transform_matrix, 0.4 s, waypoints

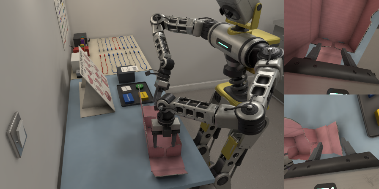R 387 -130 79, 39 25 -88, -18 -92 -34, 60. L 462 191 79, 3 -1 -100, -98 19 -3, 66. Base. Camera 744 890 789, -23 -82 -52, -96 29 -3
right matrix: 0.901 -0.180 0.394 0.387 -0.294 -0.922 0.250 -0.130 0.318 -0.342 -0.884 0.079; gripper: 0.060
left matrix: -0.186 -0.982 0.029 0.462 -0.982 0.186 -0.010 0.191 0.004 -0.030 -1.000 0.079; gripper: 0.066
base: 0.000 0.000 0.000

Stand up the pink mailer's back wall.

right matrix: 0.901 -0.176 0.397 0.390 -0.290 -0.924 0.249 -0.134 0.323 -0.339 -0.883 0.048
left matrix: -0.186 -0.982 -0.001 0.459 -0.982 0.186 -0.004 0.193 0.004 0.000 -1.000 0.061; gripper: 0.067
